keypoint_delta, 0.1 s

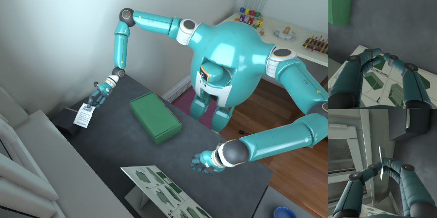R -376 690 592, -55 29 -78, 11 96 27, 0, tips 0 -7 145, 12 5 147, -12 6 146. L 142 693 273, -30 94 18, 80 34 -49, 4, tips 0 11 146, 12 -10 146, -12 -10 146. Base. Camera 838, 0 77 64, 100 -1 0

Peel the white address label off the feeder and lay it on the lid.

R548493476501504500501504501t500509496i500493497m500494498 L502495498497498502504502497t500500500i500500500m500501500 B500500500
